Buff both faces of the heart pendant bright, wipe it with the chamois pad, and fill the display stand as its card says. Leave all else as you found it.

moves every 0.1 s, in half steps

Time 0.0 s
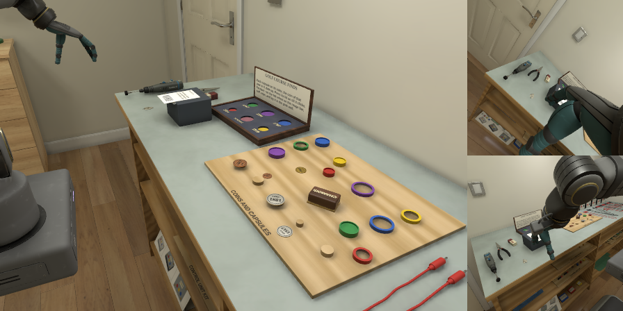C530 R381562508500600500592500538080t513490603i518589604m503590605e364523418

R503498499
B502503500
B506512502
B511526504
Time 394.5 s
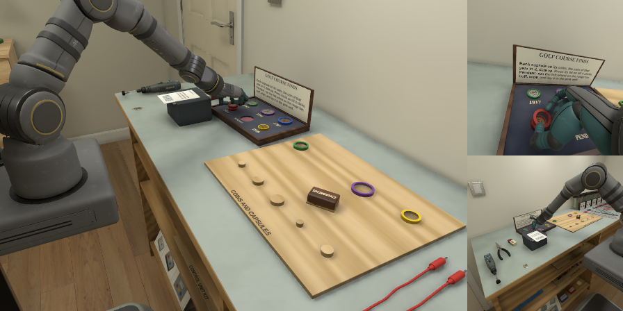C530 R497600513503584554600499497015t514519591i514558592m505537556e424515444

R500506500
R502504501
R502504501
R503502504498500499500e509504500
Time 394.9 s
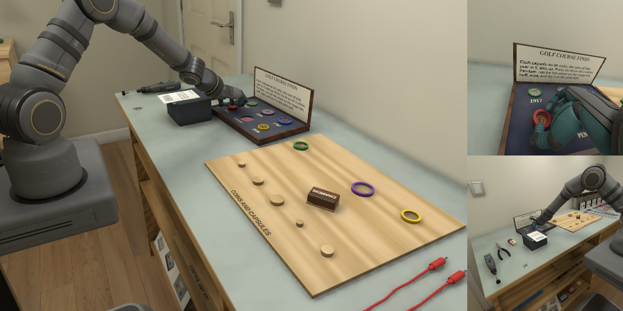C530 R497601513503584555600499496015t514519591i514558592m505537556e425515444

R503502504491500500500
R503502504484500500500
R502504501476500503500m500500501
R500504500477500504500t500501499i500498499
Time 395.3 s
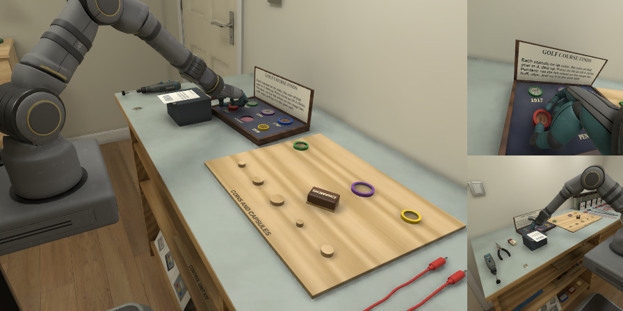C530 R497602514503587549600499496015t514519591i514558592m505537556e428516442

Rt500499500i500501500m500500499
Rm500500499
R499500497t500498500i500502500
Rt500498500i500504500m500500503
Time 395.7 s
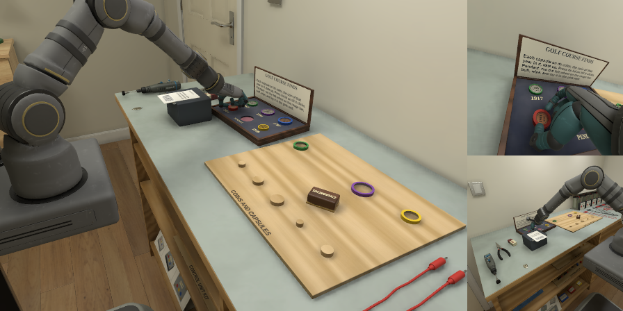C530 R497603514502590543600500496017t514518591i514559592m505537556e431516441

Ri500503500m500500504
R501500498498500499500m500500505
hold
Rm500500502
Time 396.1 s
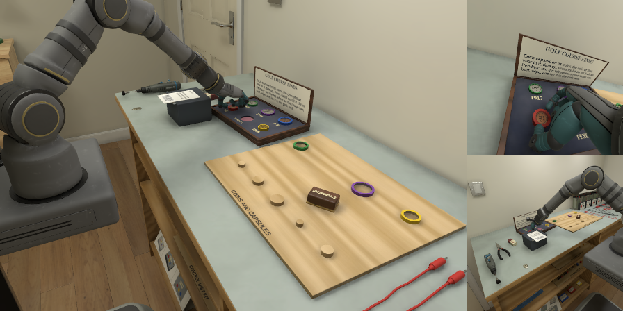C530 R497603514502590543600500496020t514517591i514562592m505536560e431516441

R500498500
Rm500500501
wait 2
R501490498
R501484498
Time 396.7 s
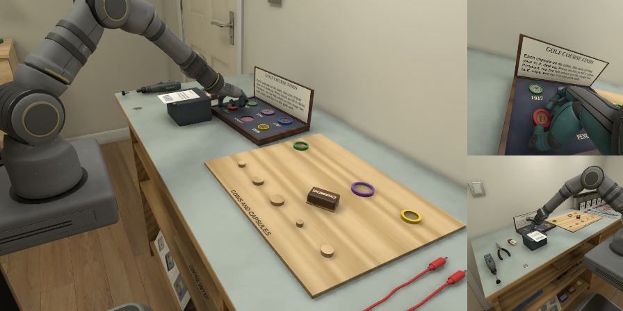C530 R497602514502591542600499496020t514516591i514562592m505536562e431516441

hold
R502492501
hold
hold
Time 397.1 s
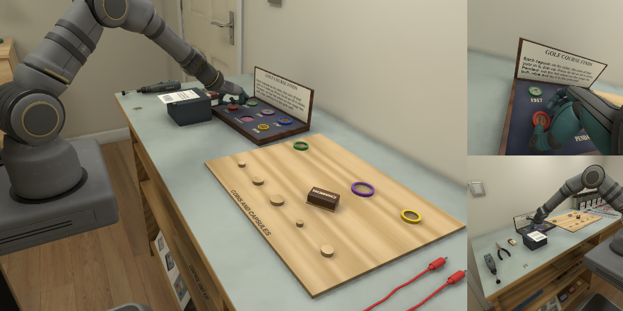C530 R497601514502591542600499496020t514516591i514562592m505536562e431516440

R502500501
Rt500503500i500497500
Rt501506500i501494500
hold
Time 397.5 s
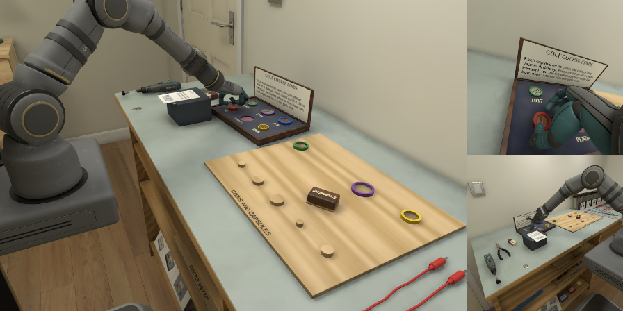C530 R497601514502591542600499496016t514519591i514559592m505536562e432516440

Ri500494500
Ri500495500
hold
Rt500502499
Rt500503499
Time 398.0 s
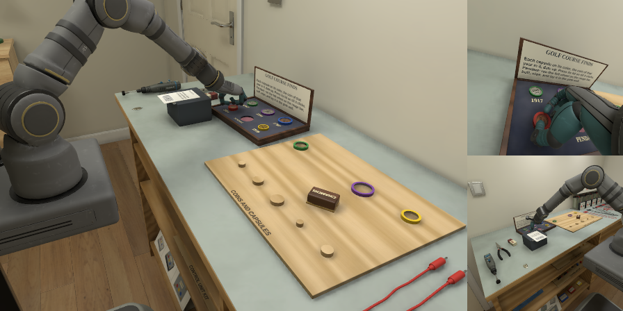C530 R497601514502591542600499496009t515523591i515553592m505536562e432516440

Rt500503500
Rt500501499i501496498
R501500498t500501500i500500499
R501504498t500501499i500498499
R501512498t500501501i500502501
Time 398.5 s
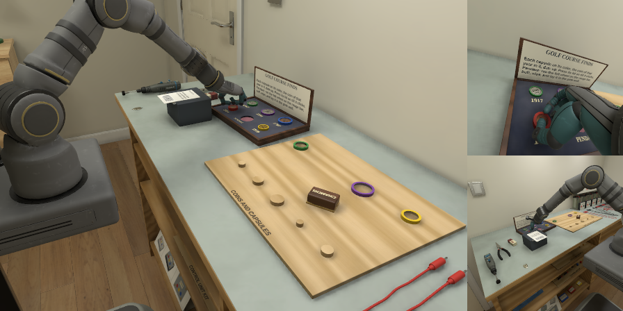C530 R497601514502591542600499496005t515526590i515551591m505536562e432516440

R499520497
R501526498
R501530498
R501536498i499500500
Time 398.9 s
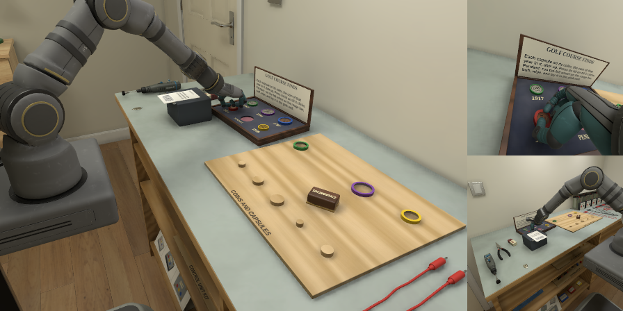C530 R497603514502590543600499496005t515527590i515552591m505536562e431517441

R501536498499500502500
R501532498
R501510498t498502500i500497500m500500499
R502486496t498504500i500496500m500500498
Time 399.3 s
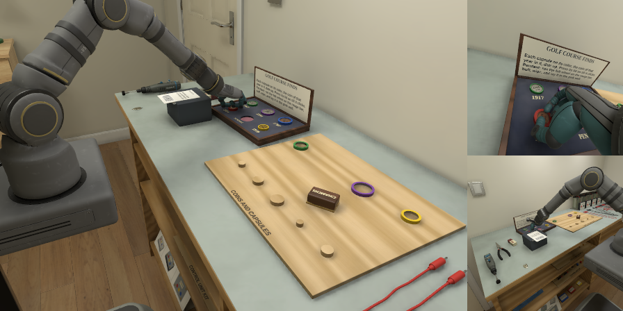C530 R497603514503590544600499497005t517527589i515552590m505536562e431517442

R501468478t498500501i500500501m500500499
R500454459t497493501i499507501e484460466
R498458458t498487501i498513501m500500502
Rt498489501i498511501
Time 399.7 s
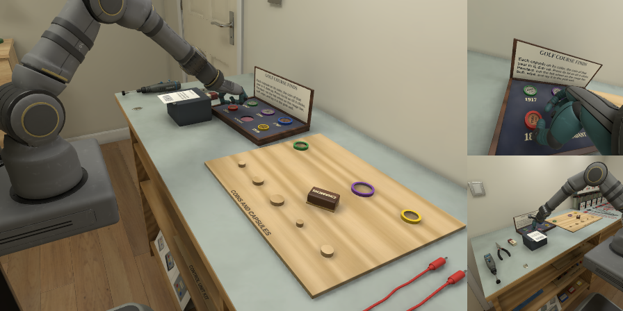C530 R497598510502590543600500496012t514522590i514557591m505536561e430513437

R500490488t499493501
R502498496
Ri500501500
Rt500499500
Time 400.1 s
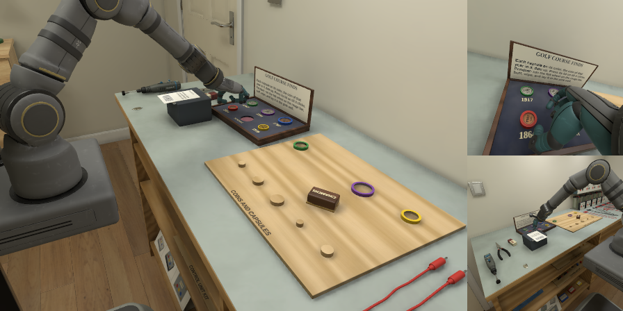C530 R497597508502590543600500496022t514515591i513563591m505536563e429511436

R514496478t498495500i499505500
R536492442500504500500t497494500i499506500
R561488405500508500500t498495500
R575490384500510500500t501497500
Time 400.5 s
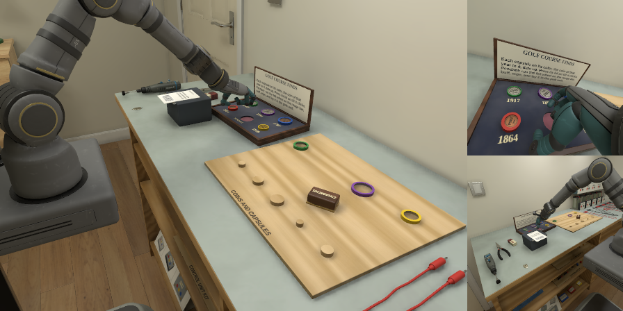C530 R502596500503590543600500494030t511510591i513569591m505536563e430510433

R580494375500510500500
R581498373500508500500
R579500372500508500500
R581500373500508500500
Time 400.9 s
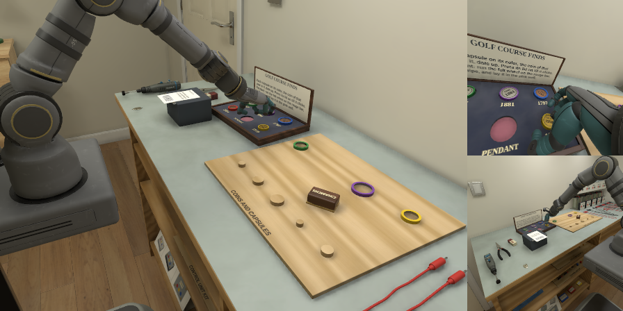C530 R515596480505590542599500489031t513509591i513569591m505536563e434508425

R581502373
R581502373500506500500
R581502373500506500500
R581502373500508500500
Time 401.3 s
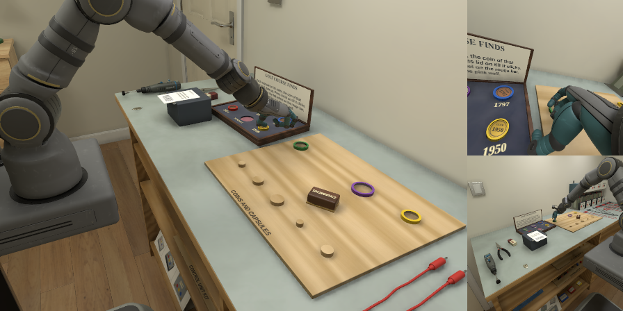C530 R526596463506590542599500487031t513509591i513569591m505536563e442509413

R581502373e546528400
R582502371500506500500
R582504371500506500500
R582504371500508500500
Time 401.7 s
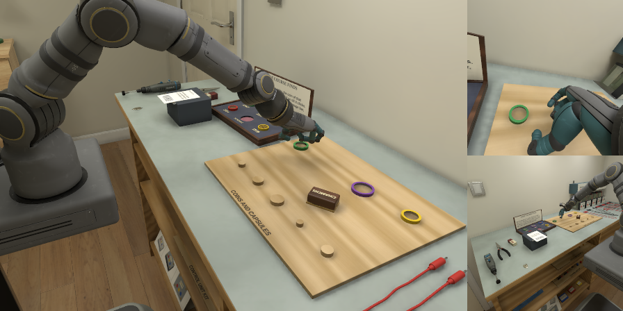C530 R539597443507591542599500483031t513509591i513569591m505536563e449514397

R579504372500508500500
R579504372500508500500
R579506372501508498500
R581508373501508498500
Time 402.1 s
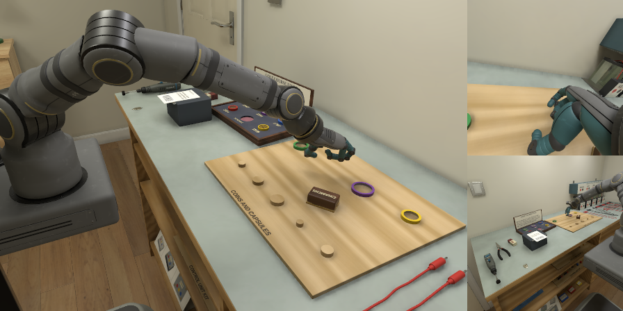C530 R552598423509591541598500479031t513509591i513569591m505536563e454525381

R578510378501510498500e524582456
R570512388498512499500
R556514410498512499500
R539512437
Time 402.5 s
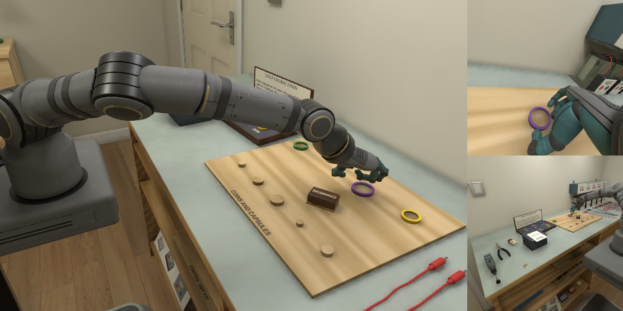C530 R564600403512591541596500473031t513509591i513569591m505536563e458538376

R526510462500506500500
hold
hold
R501500498
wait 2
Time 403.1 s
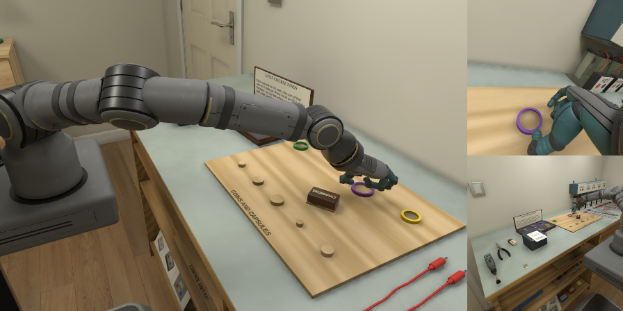C530 R566601399512591541596500471031t513509591i513569591m505536563e459542376

hold
hold
R499498502
hold
hold
R499500502
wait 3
R505508521
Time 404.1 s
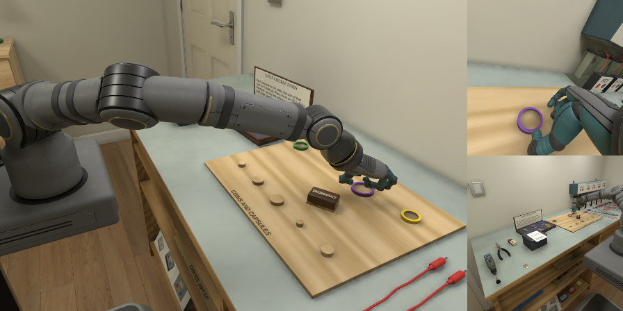C530 R566601400513591541596500471031t513509591i513569591m505536563e459542376

R509516537
R511524538
R507526524
R502522508
